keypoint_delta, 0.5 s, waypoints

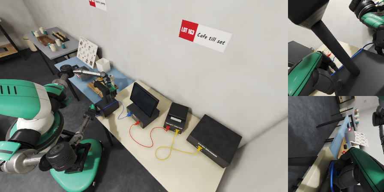R -381 911 638, 32 84 45, -76 -6 65, 8, tips 16 30 125, 16 62 127, 6 44 72, -10 40 64, -21 40 58. L -264 857 739, 15 93 -33, -49 36 79, 13, tips 15 -28 124, 15 -68 126, 6 -44 74, -10 -40 66, -22 -39 59. Base. Camera 963, 2 74 68, 100 -2 0

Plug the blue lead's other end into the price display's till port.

R516499511492501504505502494t499505499i500494498m500500500r500500500l500500500 L499516498486508515509491478t501524502i500500500m500500500r500500500l501500499 B500500500
